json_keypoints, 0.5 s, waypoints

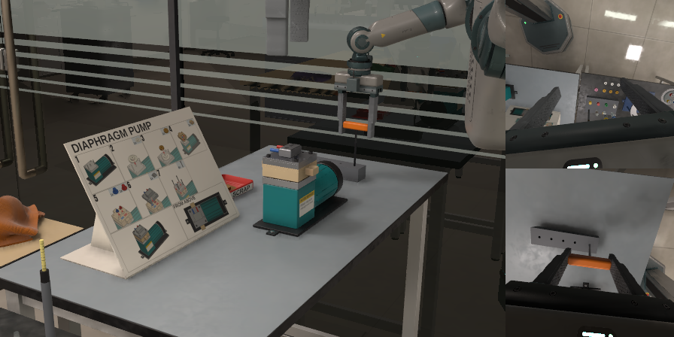R 396 -631 144, 0 0 -100, -94 34 0, 79. L 377 459 533, 0 0 -100, 0 100 0, 128. Base. Camera 198 1347 640, 24 -93 -30, -97 -25 0
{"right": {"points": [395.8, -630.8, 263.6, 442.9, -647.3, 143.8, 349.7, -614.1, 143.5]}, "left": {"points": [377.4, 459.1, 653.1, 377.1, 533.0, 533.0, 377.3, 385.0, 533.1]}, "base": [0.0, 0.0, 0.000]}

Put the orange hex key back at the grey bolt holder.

{"right": {"points": [395.5, -630.5, 258.5, 438.0, -645.4, 138.7, 354.0, -615.5, 138.4]}, "left": {"points": [377.4, 459.2, 653.0, 377.1, 533.1, 533.0, 377.2, 385.1, 533.0]}, "base": [-0.1, 0.1, 0.000]}
